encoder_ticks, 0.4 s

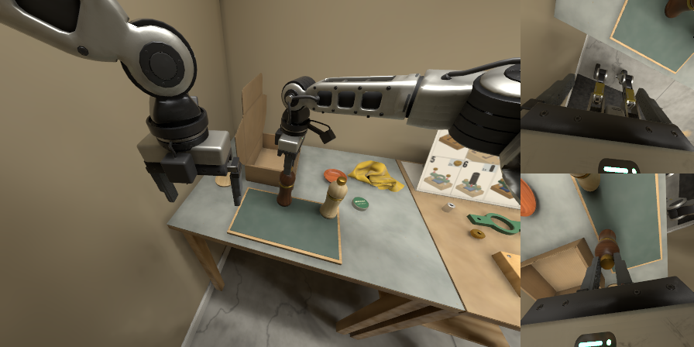R joints 100 13 -107 70 -76 80 -17, 522 -52 174, 0 0 -100, -95 32 0, 24. L joints 157 20 -143 126 142 -53 56, 319 121 268, 0 0 -100, 0 -100 0, 110. Torso joints 449. Base. Camera 123 6 509, 74 5 -67, 7 -100 0
3185,2198,833,2847,1185,2958,1857,24,3833,2275,424,3479,3666,1448,2687,110,449,0,0,2048

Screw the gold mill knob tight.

3216,2186,773,2845,1237,2920,2472,1,3833,2275,425,3477,3667,1445,2686,110,448,0,0,2048
